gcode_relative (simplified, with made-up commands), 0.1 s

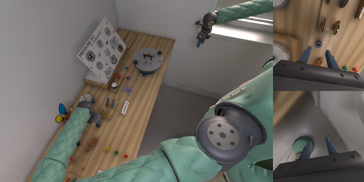R 587 -443 178, 0 0 -100, 13 -99 0, 45. L 592 502 86, 0 -1 -100, -85 -52 0, 48. Base. Camera 125 475 1073, 42 -28 -86, -61 -79 -4

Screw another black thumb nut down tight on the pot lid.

T1 G91 G1 X0.5 Y-0.2 Z-0.4
T2 G91 G1 X0.2 Y0.5 Z-9.3 A0.2 B0.1 C0.4 S48.4
M100 (base) -0.1 0.1 0.0
